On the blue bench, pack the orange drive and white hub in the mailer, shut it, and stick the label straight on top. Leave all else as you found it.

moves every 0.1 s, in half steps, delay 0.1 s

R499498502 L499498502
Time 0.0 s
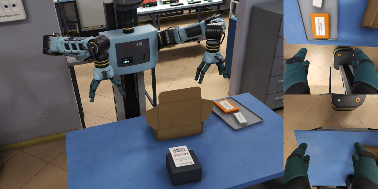C530 R454639502500600500595500530112t519434631i519566631m481566631r481434631e393596547 L574646540500600500405500470112t519566631i519434631m481434631r481566631e593605613

R499494502 L499494502
R499482502e503484499 L499482502e499482497
R499464502e503466499 L499464502e499466497
R499446502e503450499 L499446502e499450497
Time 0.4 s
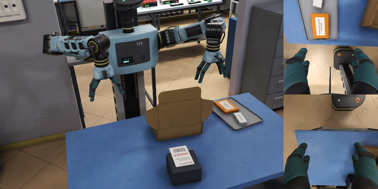C530 R454637502500600500595500530112t519434631i519566631m481566631r481434631e393594547 L574644540500600500405500470112t519566631i519434631m481434631r481566631e593602613

R499436502e504444500 L499436502e497444497
R499438502e504446500 L499436502e497444497
R499444502e503450499 L499444502e497448497
R499450502e503452499 L497450501e499452497
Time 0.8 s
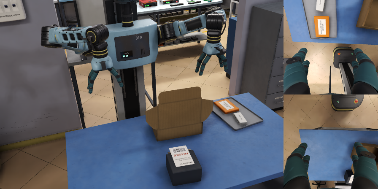C530 R454626502500600500595500530112t519434631i519566631m481566631r481434631e394585548 L574633540500600500405500470112t519566631i519434631m481434631r481566631e593593613

R499452502e501452498 L497454501e499454497
R499454502e501452498 L499454502e501452498
R499460502e499452497 L499460502e503452499
hold
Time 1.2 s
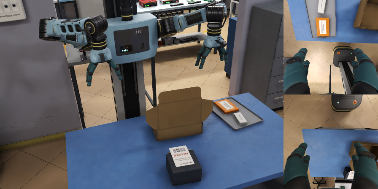C530 R454619502500600500595500530112t519434631i519566631m481566631r481434631e393577547 L574626540500600500405500470112t519566631i519434631m481434631r481566631e593585613

hold
hold
hold
hold
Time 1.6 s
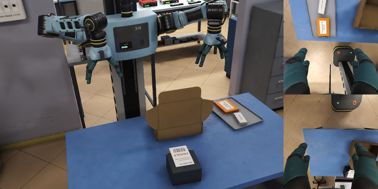C530 R454618502500600500595500530112t519434631i519566631m481566631r481434631e393575547 L574625540500600500405500470112t519566631i519434631m481434631r481566631e594583613

hold
B502503499
B510511494
B521522487
R507500498 B530532481
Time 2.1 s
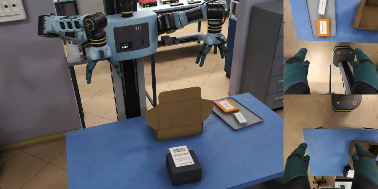C530 R455617501501600500596500529112t519434631i519566631m481566631r481434631e397575546 L576624538500600500404500471112t519566631i519434631m481434631r481566631e599583608

B534537479
B533536480
B527529484
B517518489
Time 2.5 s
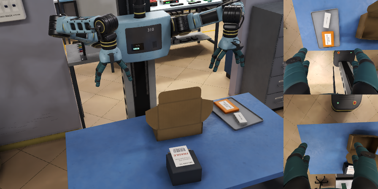C530 R467618492499600500597500523112t519434631i519566631m481566631r481434631e410575542 L590625521499600501403500477112t519566631i519434631m481434631r481566631e615583592

hold
hold
L493494506
hold
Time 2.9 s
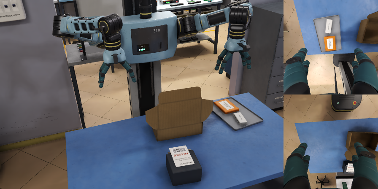C530 R467617491500600500598500521112t519434631i519566631m481566631r481434631e411575542 L591624519500600500402500478112t519566631i519434631m481434631r481566631e617583590

hold
hold
hold
hold
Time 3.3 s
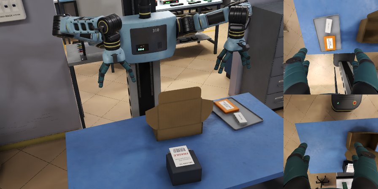C530 R468617491500600500598500522112t519434631i519566631m481566631r481434631e411575541 L591625519500600500402500478112t519566631i519434631m481434631r481566631e617583590

hold
hold
R503502497497494497500t500503500i500497500m500497500r500503500 L495500492500512500500t500497500i500504500m500504500r500496500
R505506493495486492500t500512500i500488500m500488500r500512500 L487500478500526500500t500495500i500505500m500505500r500495500
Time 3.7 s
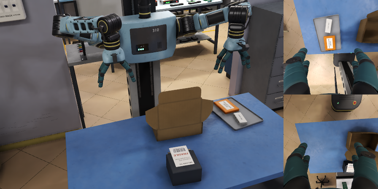C530 R468617491500600500598500522112t519434631i519566631m481566631r481434631e411575541 L591624519500600500402500479112t519566631i519434631m481434631r481566631e616583590

R506512490490478487500 L478498462500544500500t500495500i500505500m500505500r500495500
R508514486487474484500t500511500i500489500m500489500r500511500 L470498450500558500500t500496501i500506502m500506502r500494502
R509518482484468481500t500511499i500490499m500490499r500510499 L466498439500570500500t500487503i500521504m500521504r500479504
R512520479483464478500t500511500i500489500m500489500r500511500 L465500435498576499500t500495501i500507502m500507502r500493502
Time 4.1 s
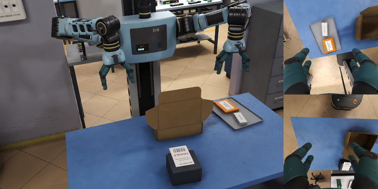C530 R469619489508600495594495534089t519448631i519553632m481553632r481447632e408578542 L588624512500600501400500505103t519560632i519441632m481441632r481559632e611582582

R513520477482460476500t500511500i500489500m500489500r500511500 L464500432498578499500t500490502i500516502m500516502r500484502e445498436
R516522476480458473500t500511500i500488500m500488500r500512500 L462500432497578501500t500507498i500490497m500490497r500510497e440498438
R514522475479458472500t500505500i500490500m500490500r500510500 L462500432497580501500
R515524473479458472500t500505500i500496500m500496500r500504500 L463500434498580499500
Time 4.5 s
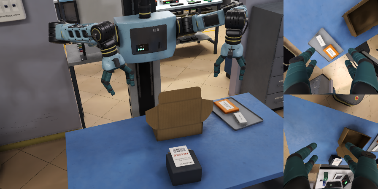C530 R472623484524596488582487556063t519462631i519540631m481540631r481460631e403583543 L582624500500600501413499549089t519555633i519449634m481449634r481550634e602582571

R515524473479458472500t500501500 L467502442498580499500
R516524474479456472500t500508499i500490499m500490499r500510499e485530501 L474508456498580499500
R516524474478456474500t500501500i500499500m500499500r500501500 L486516480497580501500
R516522474478456474500t500508499i500488498m500488498r500512498 L499524504498580499500
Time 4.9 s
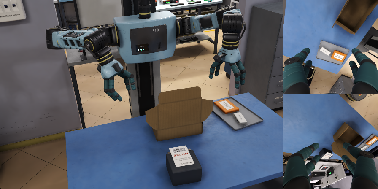C530 R475627479542590485562483576051t519467631i519534631m481534631r481466631e400589543 L576625490500600501444500583103t519560631i519441631m481441631r481559631e593584564

R516524474480458475500t500498500i500502500m500502500r500498500 L512532530500580500500
R517524472480458473500 L522538547500580500500e553514534
R517524472479458472500 L527542558500580500500
R517524472479458472500 L527544562499580502500
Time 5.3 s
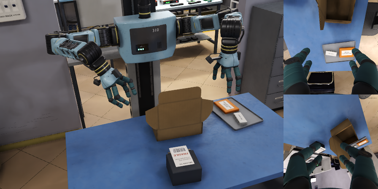C530 R479631474559580489538485591051t519466631i519533631m481533631r481467631e400595541 L578631495501600500489500599103t519560631i519441631m481441631r481559631e602587569

R516524474478458474500 L527544564502580501500
R516522476480460475500 L527544564502578501500
R515520478483464478500 L527544564502578501500
R512518479484470481500 L527544564502578501500e544520552
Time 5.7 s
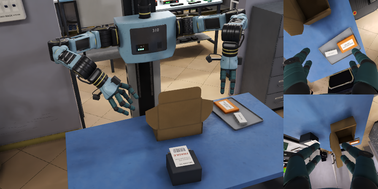C530 R482635470572569496513492599053t519465631i519534631m481535631r481466631e404602538 L583639505500600500535500594103t519560631i519441631m481441631r481559631e612591578

R511514483487476484500 L527544564502580501500
R509512488488480487500 L527544564502580501500
R505506493493488491500 L527544562502580501500
R503502499 L526548560500578500500
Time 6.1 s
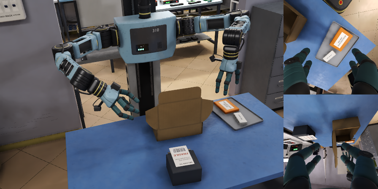C530 R484638467578562502498499600053t519465631i519535631m481535631r481465631e408605535 L587646516500600500574500567103t519560631i519441631m481441631r481559631e619595587

L522568554500568500500
L519588546500556500500
L512590530502536501500e510524519
L507578516
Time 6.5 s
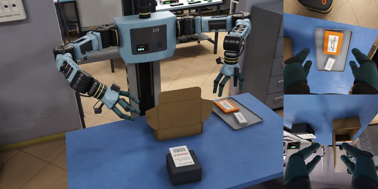C530 R484638467579561503496500600053t519465631i519535631m481535631r481465631e408606535 L591659524500600499594500534103t519560631i519441631m481441631r481559631e623600595

R499500502 L502550507
hold
L499506502
hold
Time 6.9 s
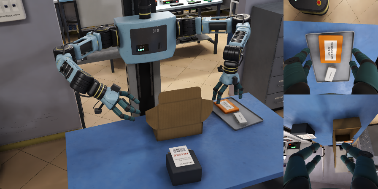C530 R484638466579561503497500600053t519465631i519535631m481535631r481465631e408606535 L591667525499600500595500530103t519560631i519441631m481441631r481559631e623602595

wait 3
L499498502
R499498504
hold
L499498502
hold
hold
L499512502t500496500i500504500m500504500r500496500
L499528504
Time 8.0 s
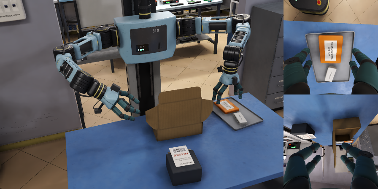C530 R484638467579561503497500600053t519465631i519535631m481535631r481465631e408606535 L591667525499600500595500530103t519560631i519441631m481441631r481559631e623602594

L499544504t500496500i500504500m500504500r500496500
L499550504t500496500i500504500m500504500r500496500
L499544502t500496500i500504500m500504500r500496500
L499534502t500501500i500500499m500500499r500500499
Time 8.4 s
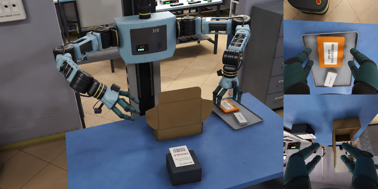C530 R484638467579561503497500600053t519465631i519535631m481535631r481465631e408606535 L591674525499600501595500530092t519554631i519446632m481446632r481554632e623604594

L499520502t500492501i500513501m500513501r500487501
Lt500498500i500502500m500501500r500499500
Lt500490500i500514501m500514501r500486501
Lt500502499i500496499m500496499r500504499
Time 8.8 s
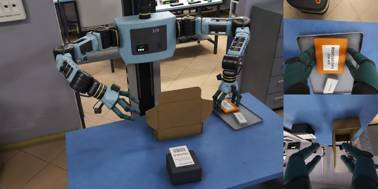C530 R484638467579561503497500600053t519465631i519535631m481535631r481465631e408606535 L591678525499600500595500530081t519549632i519452632m481452632r481548632e622605593

Lr500505499
Li500493499m500493499r500507499
Lt500490500i500505500m500507500r500502500
Lt500498500i500503500m500503500r500497500
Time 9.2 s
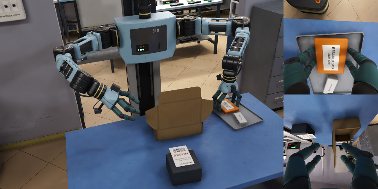C530 R484638467579561503497500600053t519465631i519535631m481535631r481465631e408606535 L591678525499600500595500530085t519551631i519450631m481450631r481551631e622605593

Lt500494500i500511500m500510500r500488500
Lt500502500i500504500m500504500r500490500
Lt500501500i500499500m500499500r500496500
Lt500496500i500505500m500505500r500496500
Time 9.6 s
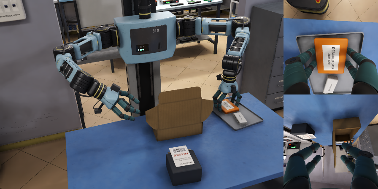C530 R484638467579561503497500600053t519465631i519535631m481535631r481465631e408606535 L591678525499600500595500530076t519547631i519455631m481455631r481545631e622605593

Lt500490500i500514500m500514500r500487500
Lt500485499i500522498m500522498r500479499
L499486502i500522498m500522498r500478498
L499462502
L494430500
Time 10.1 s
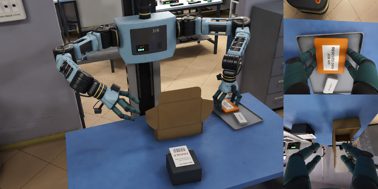C530 R484638467579561503497500600053t519465631i519535631m481535631r481465631e408606535 L591676525499600500595500530071t519544631i519457631m481457631r481544631e623605594

L483402493498502499500
L454402480500504500500e486464471
R499498502 L415430459501506498500e466468433
L384460440501508498500e444474401
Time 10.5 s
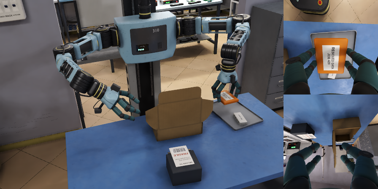C530 R484638467579561503497500600053t519465631i519535631m481535631r481465631e408605535 L585661522500600500596500528071t519544631i519457631m481457631r481544631e621600590

L364482430500508500500e426482387
L358488428500508500500
L356490429499508502500
L355490431497508501500
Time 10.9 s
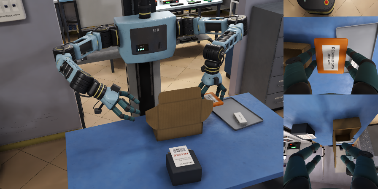C530 R484638466579561503497500600053t519465631i519535631m481535631r481465631e408606535 L562659510501600501597499524071t519544631i519457631m481457631r481544631e607597571

L355490431497508501500
L361490433497508501500e374500421
L369492434497506501500e371504435
L387492443497506501500e380506451
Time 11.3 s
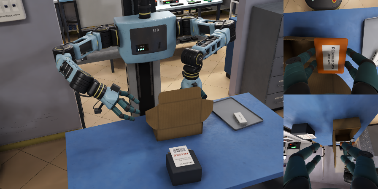C530 R484638466579561503497500600053t519465631i519535631m481535631r481465631e408605535 L538657497501600501598499520071t519544631i519457631m481457631r481544631e586597557

L408494456e395508466
L438494472497504501500
L467496485
hold
